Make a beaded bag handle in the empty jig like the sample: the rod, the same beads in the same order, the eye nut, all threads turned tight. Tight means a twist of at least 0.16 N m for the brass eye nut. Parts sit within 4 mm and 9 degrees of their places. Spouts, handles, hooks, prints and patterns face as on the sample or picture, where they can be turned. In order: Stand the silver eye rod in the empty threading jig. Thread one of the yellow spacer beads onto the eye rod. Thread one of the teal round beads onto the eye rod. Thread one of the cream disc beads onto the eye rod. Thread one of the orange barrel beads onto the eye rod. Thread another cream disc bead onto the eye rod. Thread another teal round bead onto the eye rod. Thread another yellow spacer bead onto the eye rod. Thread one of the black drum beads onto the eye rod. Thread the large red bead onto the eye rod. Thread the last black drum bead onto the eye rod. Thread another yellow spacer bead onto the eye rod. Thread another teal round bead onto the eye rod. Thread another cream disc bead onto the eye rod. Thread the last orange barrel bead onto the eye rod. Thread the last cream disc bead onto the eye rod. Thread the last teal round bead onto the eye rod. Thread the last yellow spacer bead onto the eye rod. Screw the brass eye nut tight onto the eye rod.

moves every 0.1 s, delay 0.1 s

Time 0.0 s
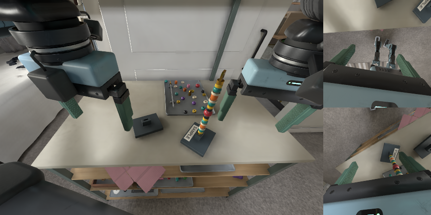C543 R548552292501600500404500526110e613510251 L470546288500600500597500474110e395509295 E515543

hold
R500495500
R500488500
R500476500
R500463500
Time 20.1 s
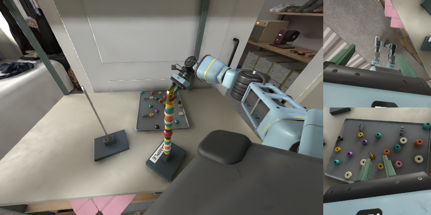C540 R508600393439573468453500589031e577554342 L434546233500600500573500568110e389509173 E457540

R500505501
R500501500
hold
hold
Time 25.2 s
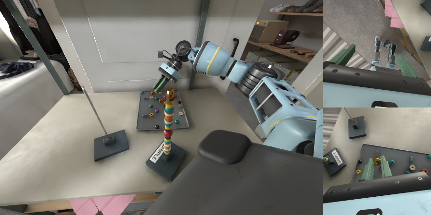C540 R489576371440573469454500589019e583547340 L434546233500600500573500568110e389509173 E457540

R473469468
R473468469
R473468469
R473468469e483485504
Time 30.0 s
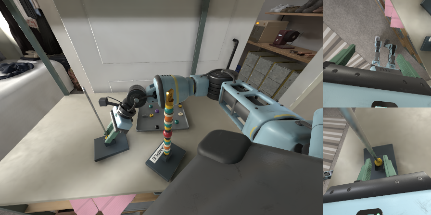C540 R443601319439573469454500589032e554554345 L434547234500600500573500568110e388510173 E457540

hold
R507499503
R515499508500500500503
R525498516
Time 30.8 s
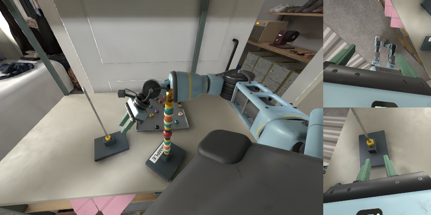C540 R457599332439573469454500589035e567554344 L434547234500600500573500568110e388510173 E457540

R523498549e511497498
R523498549
R523498549
R523498548
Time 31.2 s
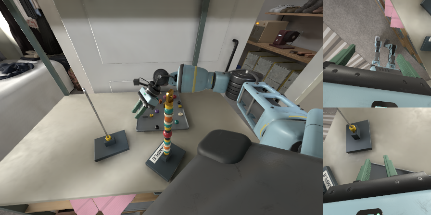C540 R467598353439573468454500589035e573554343 L434548234500600500573500568110e388510173 E457540

R522497548
R522498548
R521500545
R517508535
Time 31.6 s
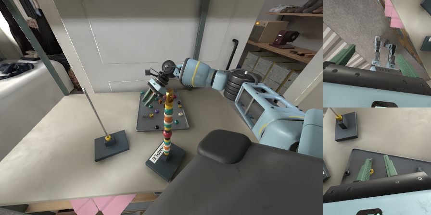C540 R477597374439573468453500589035e572555343 L434548234500600500573500568110e388510173 E457540

R511515525
R506518514
R502515506
R500509501
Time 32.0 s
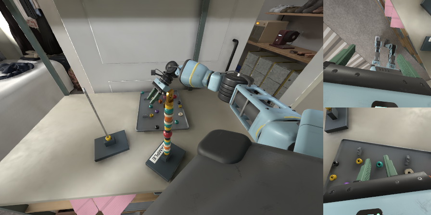C540 R481604383439573468453500588035e567558344 L434547234500600500573500568110e388510173 E457540

R500504500
hold
hold
R500504500
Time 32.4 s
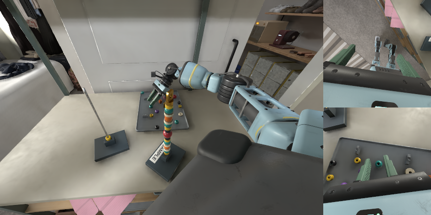C540 R481605383439573468454500589035e567558344 L434547234500600500573500568110e388510173 E457540

R500509499
R500514499
R500515499e498502500
R500513499
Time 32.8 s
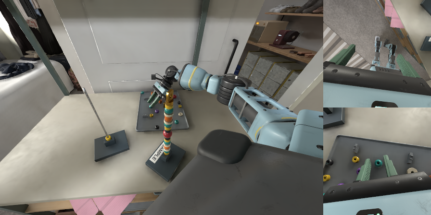C540 R481609383439573468454500589035e567560343 L434548234500600500573500568110e388510173 E457540

R500509500
hold
hold
R500500500500500499483
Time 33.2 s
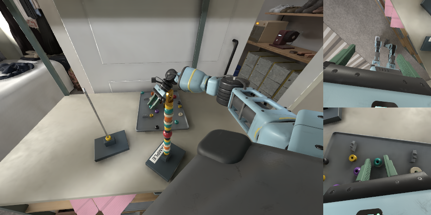C540 R481613383439573468454500589035e566561343 L434548234500600500573500568110e388510173 E457540

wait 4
R500500500500500500494
hold
hold
R500492500
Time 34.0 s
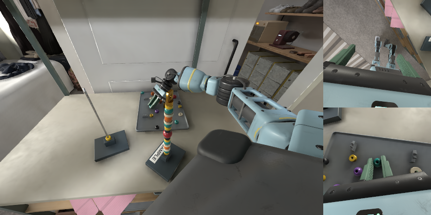C540 R481613383440573468454500589022e566561343 L434548234500600500573500568110e388510173 E457540

R500483500
R498470497
R496461493
R492456485
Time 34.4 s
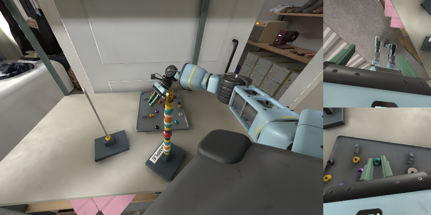C540 R480606382440573468454500589022e567558344 L434548234500600500573500568110e388510173 E457540

R487458476
R484459471500500501500
R483460469
R483460468
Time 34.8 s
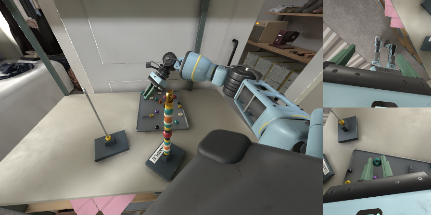C540 R476588374440573469454500589022e571551344 L434548234500600500573500568110e388510173 E457540

R482460467e498484501
R482460467e496482501
R483461467e494483501
R483460468e491485501
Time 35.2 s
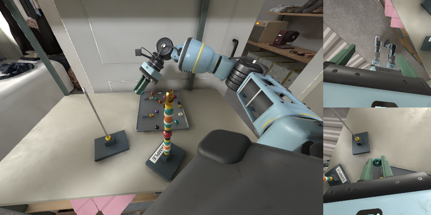C540 R469570359440573469454500589022e571544344 L434547234500600500573500568110e388510173 E457540

R483461469e488484501
R482461469e486481501
R482462468
R482463467
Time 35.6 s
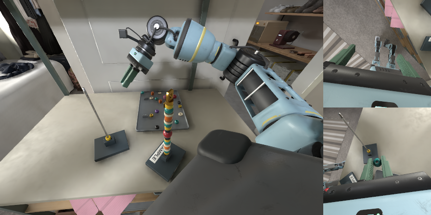C540 R461553346440573469454500589022e567537344 L434547234500600500573500568110e388510173 E457540

R482465466
R481475465
R482486466
R485495473
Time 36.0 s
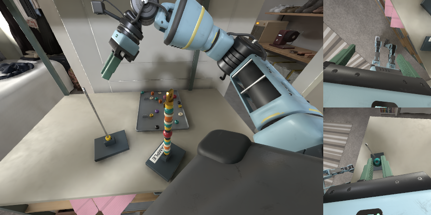C540 R454539331440574469454500589022e559529343 L434547234500600500573500568110e388510173 E457540

R490499481
R495501490
hold
hold
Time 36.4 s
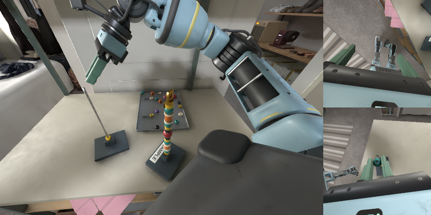C540 R449538322440573469454500589022e555528343 L434547234500600500573500568110e388510173 E457540

hold
hold
R495500498
R490500496
R487501495e489496499
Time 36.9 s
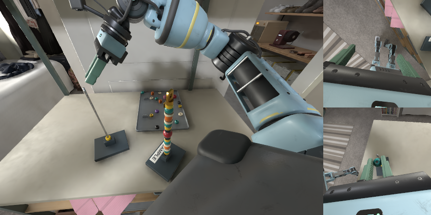C540 R448538321440573469454500589022e554528343 L434547234500600500573500568110e388510173 E457540

R487502495e489497499
R491504496e493498499
R495508497
R498507498
